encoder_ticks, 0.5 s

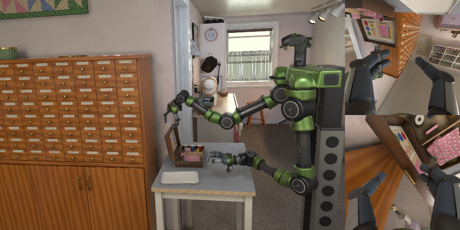R joints 5 54 71 -18 -76 -158, 812 -324 1064, 19 -7 -98, -85 49 -20, 73, tips 0 -45 146, 12 44 147, -12 44 147. L joints -46 -14 114 -86 -66 -11, 516 1 941, 94 -35 0, 35 94 0, 53, tips 0 36 145, 12 -35 147, -12 -35 146. Torso joints 548. Base. Camera 444 1637 1595, 17 -96 -23, -99 -17 -4
2103,2667,2856,1838,1178,248,73,0,-45,146,12,44,147,-12,44,147,1521,1887,3350,1073,1292,1921,53,0,36,145,12,-35,147,-12,-35,146,548,0,0,2048

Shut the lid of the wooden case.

2107,2568,2957,1843,1168,242,73,0,-46,145,12,44,146,-12,44,146,1521,1887,3350,1073,1291,1921,54,0,36,145,12,-35,147,-12,-35,147,548,0,0,2048
